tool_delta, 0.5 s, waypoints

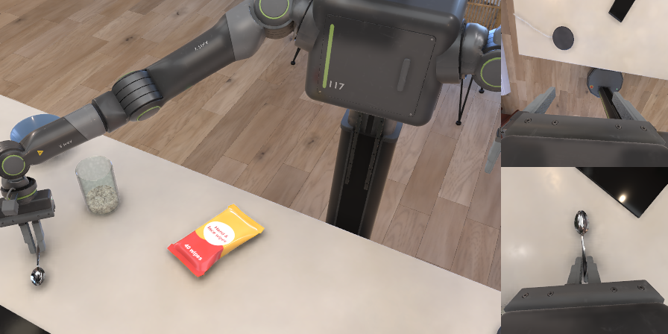R -455 942 703, 10 94 -33, -96 0 -29, 9. L 487 650 646, 0 100 0, -92 0 39, 110. Camera 965, 1 70 71, 100 -1 0

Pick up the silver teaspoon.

R502500504500500500516 L500500500500500500500
